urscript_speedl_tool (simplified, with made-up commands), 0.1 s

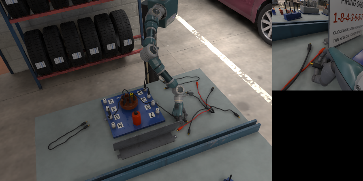R 216 1299 1055, 38 90 -23, -52 0 -85, 13, tips 17 27 106, 18 67 107, 6 43 74, -10 40 66, -21 39 59. Base. Camera 1283, -6 68 73, 100 9 0

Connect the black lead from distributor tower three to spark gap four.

speedl(in_tool([-0.014, 0.001, 0.029, 0.00, 0.00, 0.00]), a=5)
rq_move(219)
set_thumb([0.000, 0.000, 0.000])
set_index([0.000, 0.000, 0.000])
set_middle([0.000, 0.000, 0.000])
set_ring([0.000, 0.000, 0.000])
set_little([0.000, 0.000, 0.000])
set_base([0.000, 0.000, 0.00])
